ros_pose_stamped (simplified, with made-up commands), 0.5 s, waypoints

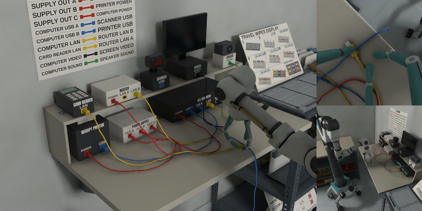R 309 -402 889, -3 -25 -97, 24 94 -25, 35, tips 0 -40 200, 13 8 200, -14 8 199. Base. Camera 125 842 1621, 35 -84 -42, -93 -38 -1
pose: {position: {x: 0.3090, y: -0.4020, z: 0.8889}, orientation: {x: -0.124, y: -0.984, z: 0.126, w: 0.001}}
gripper: {position: 0.0349}
thumb: {thumb_x: 0.0000, thumb_y: -0.0404, thumb_z: 0.1997}
index: {index_x: 0.0135, index_y: 0.0076, index_z: 0.1998}
middle: {middle_x: -0.0136, middle_y: 0.0077, middle_z: 0.1994}
base: {forward: 0.0000, left: 0.0000, turn_left: 0.000}

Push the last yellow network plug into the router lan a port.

pose: {position: {x: 0.2914, y: -0.4164, z: 0.8755}, orientation: {x: -0.220, y: -0.974, z: 0.061, w: 0.012}}
gripper: {position: 0.0348}
thumb: {thumb_x: 0.0000, thumb_y: -0.0406, thumb_z: 0.1994}
index: {index_x: 0.0137, index_y: 0.0084, index_z: 0.1999}
middle: {middle_x: -0.0138, middle_y: 0.0084, middle_z: 0.1995}
base: {forward: -0.0001, left: 0.0000, turn_left: 0.000}
